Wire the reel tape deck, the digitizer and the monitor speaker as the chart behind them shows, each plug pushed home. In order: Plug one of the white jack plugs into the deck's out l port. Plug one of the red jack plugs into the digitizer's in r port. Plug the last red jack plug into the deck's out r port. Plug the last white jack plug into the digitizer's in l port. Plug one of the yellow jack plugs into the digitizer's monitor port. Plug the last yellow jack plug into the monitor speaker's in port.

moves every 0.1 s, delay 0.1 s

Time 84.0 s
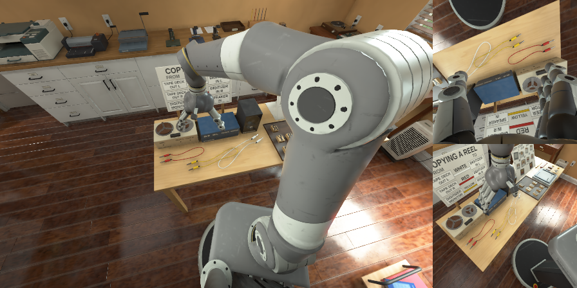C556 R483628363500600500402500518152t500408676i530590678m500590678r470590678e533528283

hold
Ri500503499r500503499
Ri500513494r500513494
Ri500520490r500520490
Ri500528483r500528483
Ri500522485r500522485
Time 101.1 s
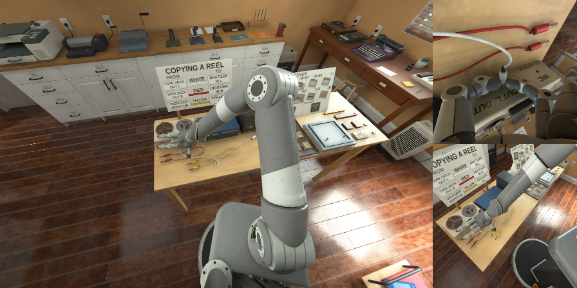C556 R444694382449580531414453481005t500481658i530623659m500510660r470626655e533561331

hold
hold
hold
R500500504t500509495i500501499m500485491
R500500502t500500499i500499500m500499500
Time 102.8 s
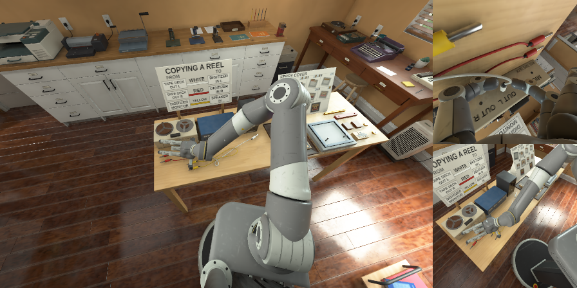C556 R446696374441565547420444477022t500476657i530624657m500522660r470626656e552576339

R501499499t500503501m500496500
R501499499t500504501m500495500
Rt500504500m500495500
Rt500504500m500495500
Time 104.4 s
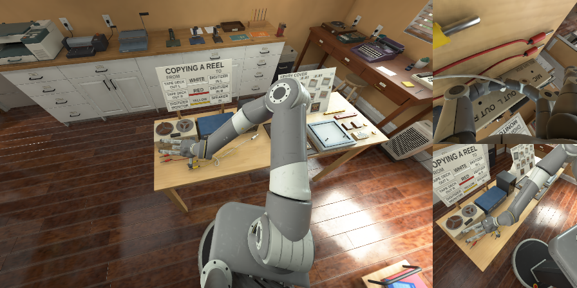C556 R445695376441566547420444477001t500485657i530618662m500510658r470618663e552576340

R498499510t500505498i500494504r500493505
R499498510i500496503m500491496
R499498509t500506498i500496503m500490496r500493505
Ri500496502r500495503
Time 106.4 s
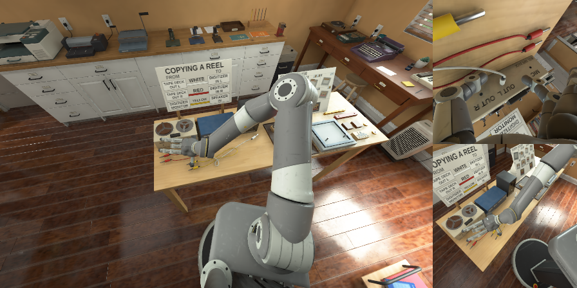C556 R448690373441566546420446474072t500451675i530625657m500546676r470622660e553569335

R488482483504481484500t500501500r500502498e459455465
R484486486504478483500e455462464
R483489487503477484500r500503497
R483490487503477485500r500503497
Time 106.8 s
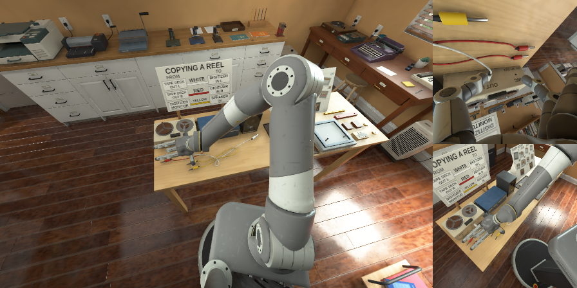C556 R445682366446577534421466449070t500452674i530625657m500546676r470623659e538550321

R483493488502477486500
R483497488502476487500
R483501488501476488500
R482504488501476490500
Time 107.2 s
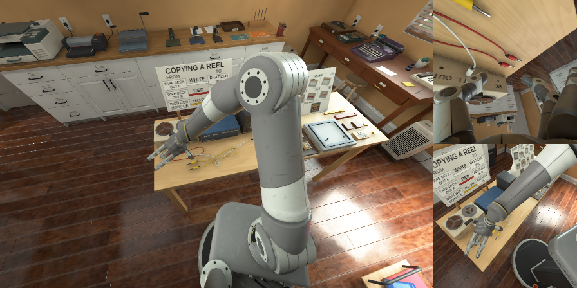C556 R437680360453586519440484422070t500452674i530625657m500546676r470622659e523544312

R482508487500475491500
R484512488499477492500
R487515491499480494500
R491516493500486497500
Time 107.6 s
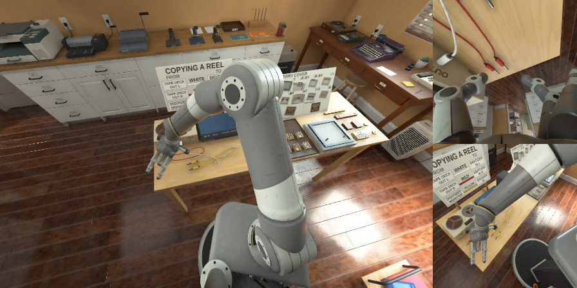C556 R429683354462592503471491405070t500452674i530625657m500546676r470622659e514549314

R495515496500492498500
R498509498
hold
hold
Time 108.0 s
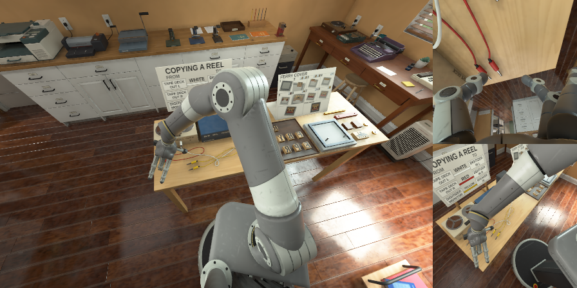C556 R427690352465594497486492401070t500452674i530625657m500546676r470622659e511555318

hold
hold
R499508500500502501500e495503501
R498515499499504501500
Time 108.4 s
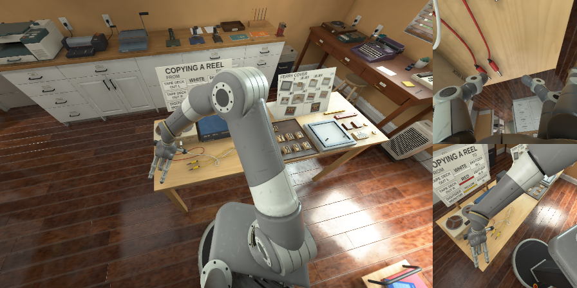C556 R427690352465594497485492401070t500452674i530625657m500546676r470622659e511554318

R498516499499504500500
R499512500
R500510499
R501509498
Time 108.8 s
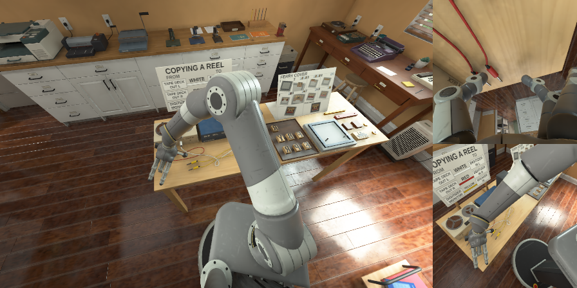C556 R426696351465594498481490402070t500452674i530625657m500546676r470622659e508558320

R503506492
R506503483
R508503479
R508503477499501500500
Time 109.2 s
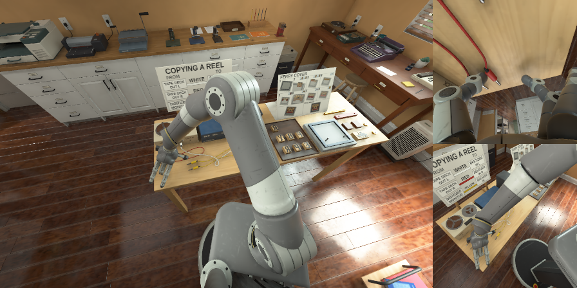C556 R427698348464593499481492402071t500451674i530625657m500546676r470622659e507557319

R508503477t500502500
R508502477
R507499480
R504494486t500503500
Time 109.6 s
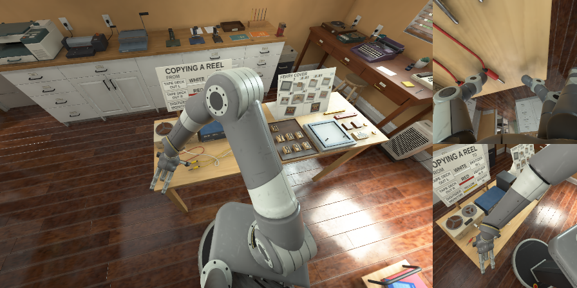C556 R430698339464593500480492402072t500451674i530625657m500546676r470622659e508553315

R497488505500503503500
R491485525501507507500t500501500
R485487541502511511500t500499500
R481492548504513514500t500499500
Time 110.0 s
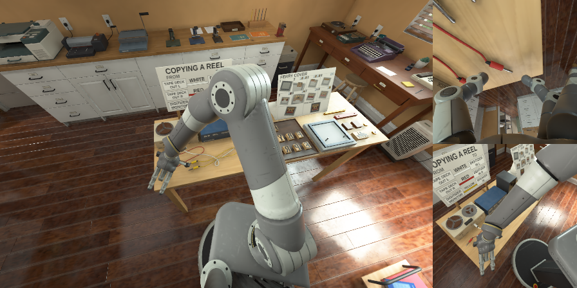C556 R429693341460592503475492404069t500453674i530625657m500546676r470622659e512551315

R482498544504512513500
R486503535503509510500
R492510519502505506500
R497514506
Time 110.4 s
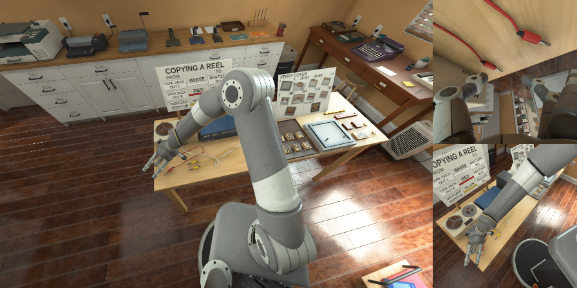C556 R421692360446583515460491409070t500453674i530625657m500546676r470622659e517559324

R500513500
R501511498
R502507495
R504505489
